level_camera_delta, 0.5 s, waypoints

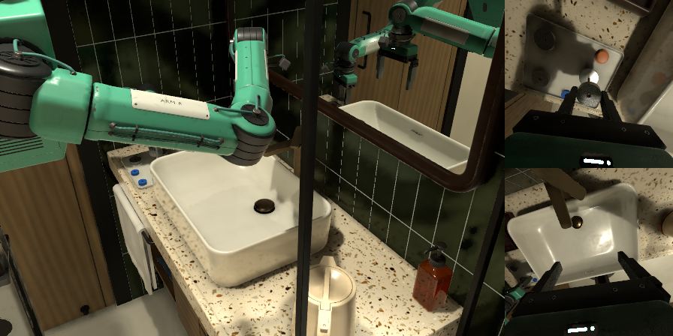R -15 568 1182, 0 100 0, 41 0 -91, 110. L -364 828 1476, -1 100 1, 63 1 -78, 44. Base. Camera 1746, -1 52 85, 100 3 0

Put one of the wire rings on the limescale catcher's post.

R500500500 L500504500500500500497 B500499500
